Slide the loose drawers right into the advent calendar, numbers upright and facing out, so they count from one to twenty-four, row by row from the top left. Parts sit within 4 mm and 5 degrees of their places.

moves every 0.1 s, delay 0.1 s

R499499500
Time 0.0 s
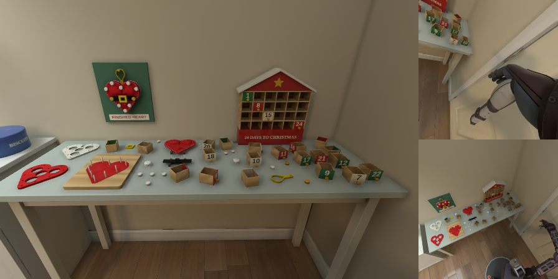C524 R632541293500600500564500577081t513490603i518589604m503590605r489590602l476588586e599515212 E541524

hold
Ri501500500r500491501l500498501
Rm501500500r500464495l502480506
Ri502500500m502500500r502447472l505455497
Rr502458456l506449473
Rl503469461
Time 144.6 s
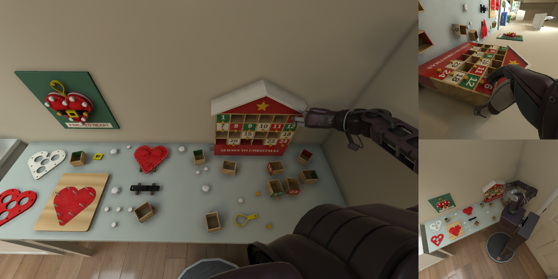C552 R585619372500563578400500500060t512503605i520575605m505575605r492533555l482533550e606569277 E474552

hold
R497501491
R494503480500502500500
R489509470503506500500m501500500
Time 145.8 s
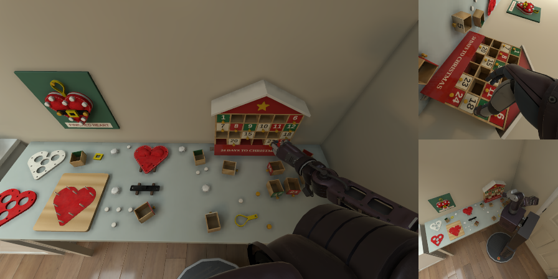C552 R569638353537543582409497542060t512503605i520575605m505576605r492533555l482533550e604585257 E474552

R481527496501528499500
R485525499497529502500
R490522501494528505500
R495517504492527508500
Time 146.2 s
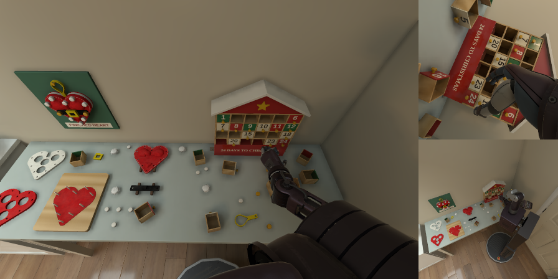C552 R563648352565544562432496573060t512503605i520575605m505576605r492533555l482533550e592602259 E474552

R500515506492526510500
R505513509492525512500
R508512510493525513500
R508511509494522513500
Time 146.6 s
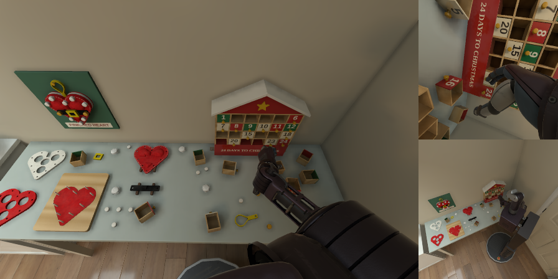C552 R564655353574559531463498593060t512503605i520575605m505576605r492533555l482533550e579613264 E474552

R507512508495518512500
R505514505497511508500
R503515503499505504500
R501513501e498501504
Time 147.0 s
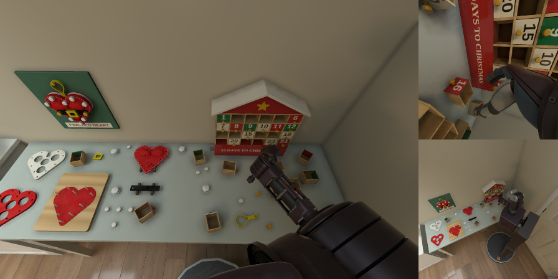C552 R566661355570571511484500599060t512503605i520575605m505576605r492533555l482533550e571617269 E474552

R500508501
R500503500
hold
hold
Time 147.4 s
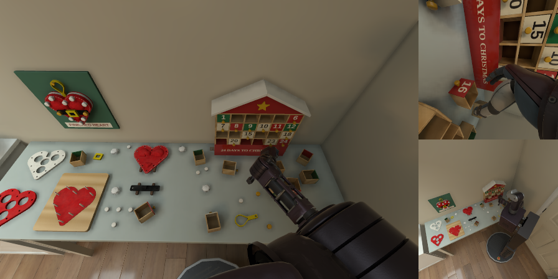C552 R567664356569571511484500599060t512503605i520575605m505576605r492533555l482533550e571617270 E474552

hold
R499500500
R499501500
R499510499
R500518498
R500523498
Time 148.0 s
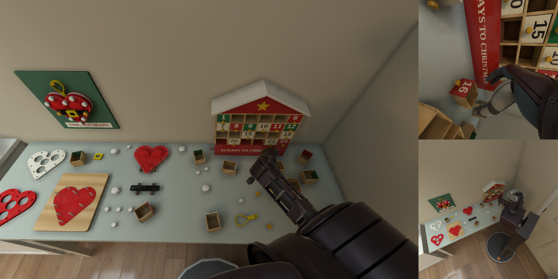C552 R567665356569571511484500599060t512503605i520575605m505576605r492533555l482533550e570617270 E474552

R499522499t500504500i500497500m500496500
R499517499500500499500t500505500i500498500m500498500
R499511500t500503500i500497500m500497500
Rt500505500i500497500m500497500
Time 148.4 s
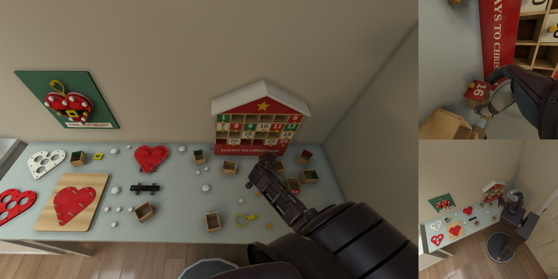C552 R567674355570571511484500599055t512506605i520573605m505574605r492533555l482533550e567619270 E474552

Rt501500500i500500499m501500500
Rt500499500i500501500m500499500
R500500499t500504500i500495500m500495500
Rt500504500m500495500
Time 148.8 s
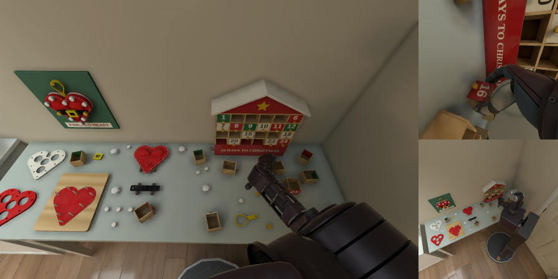C552 R567675355570571511484500599052t513507605i520572605m505572605r492533555l482533550e566619270 E474552

Rt500504500m500495500
Rt500504500i500495500m500495500
Ri500498500m500498500
Rt501512499i500496500m500496499r500501498l501500499
Rt501519497i499493499m500493498r500500497l501500498
Ri499492499
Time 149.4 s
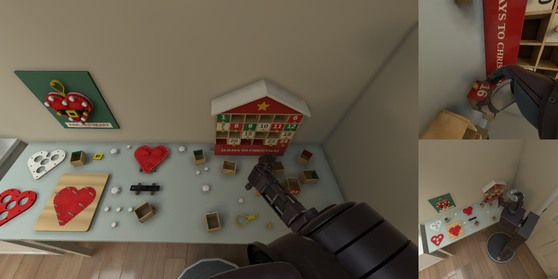C552 R567675355570571511484500599042t513512605i520566605m505566606r492534554l482533549e566619270 E474552

Rt501519496i499489498m500490497r500500498l500500498
Rr500500498l500500498
Rr500500498
Ri499490499r500500498l501501498
hold
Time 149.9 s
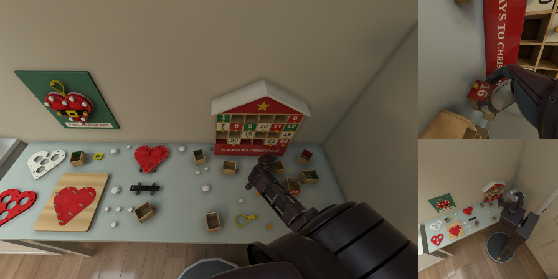C552 R567675355570571511484500599041t513512604i520565605m506566605r492534551l482533546e566619270 E474552

Rm499491498r500501498l500500498
hold
hold
R500499500
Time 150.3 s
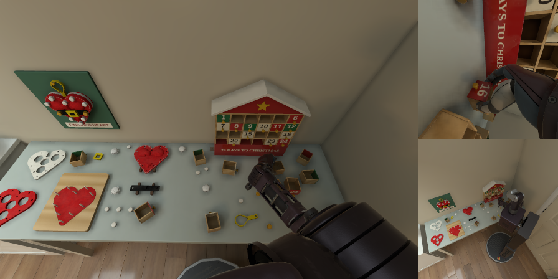C552 R567675355570571511484500599041t513512604i520566605m505566605r492534549l482533544e566619270 E474552

Rr500501499l500501499
hold
hold
R498489499
R497478499500499500500m500491498r499501499l500501500
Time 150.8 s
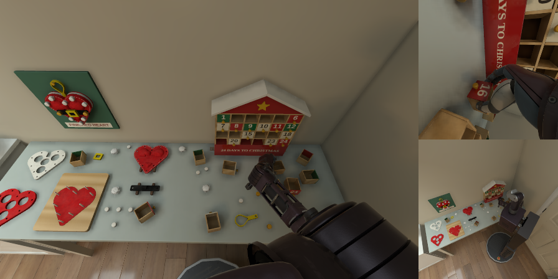C552 R567675355570571511484500599041t513512604i520566605m505566605r492535548l482534543e566619270 E474552

R495469498500492500500
R491467497500484500500
R487470495500477500500
R484478495500473500500e538474495
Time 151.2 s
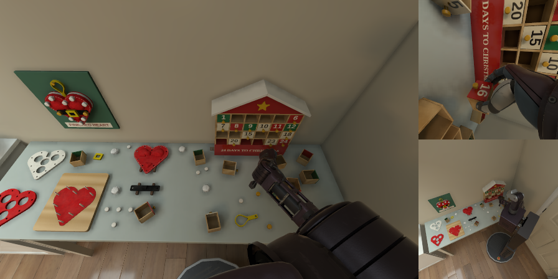C552 R565663355567571521470500595041t513512604i520566605m505566605r491536547l482535543e573616267 E474552

R485483494500472500500
R486486495500472500500
R488486495500472500500
R489486496500472500500
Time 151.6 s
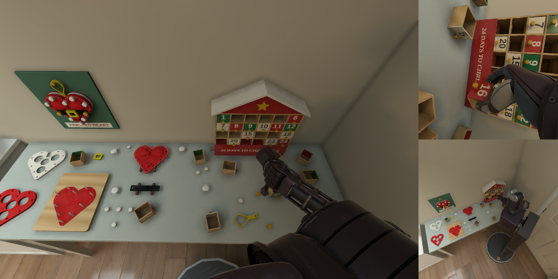C552 R559656354555571545436500577041t513512604i520566605m505566605r491536547l482535543e588605266 E474552

R491486496500472500500
R492486497500472501500
R494485497500472501500
R494484497500472500500
